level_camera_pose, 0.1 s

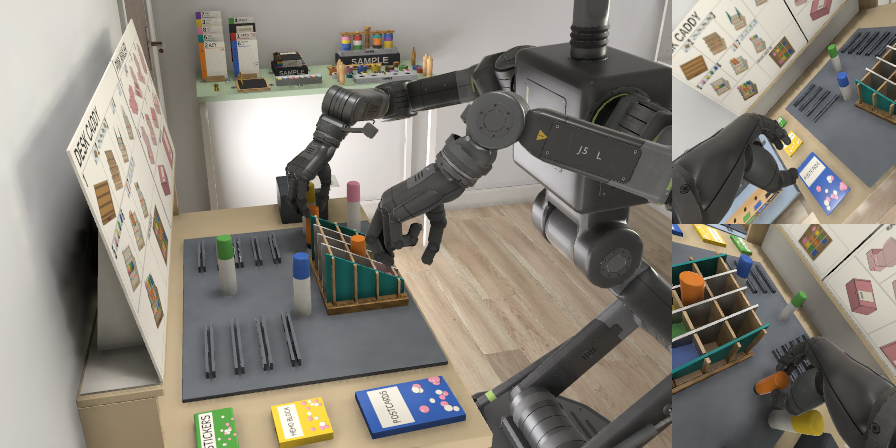R -61 578 1268, 0 100 0, -75 0 -66, 27, tips 15 24 124, 24 66 126, 6 67 125, -10 40 66, -22 39 60. L 89 437 800, 0 100 0, 100 0 -6, 36, tips 15 -21 125, 24 -72 125, 7 -72 126, -10 -40 66, -22 -39 59. Base. Camera 676, -1 44 90, 100 2 0
R485644567500600500425500434027t500500500i500500500m500500500r500500500l500500500 L522609450500600500600500494036t500500500i500500500m500500500r500500500l500500500 B500500500

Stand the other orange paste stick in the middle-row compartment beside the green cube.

R485644567500600500425500434019t500504500i500494500m500495500l501499500 Lt500501500
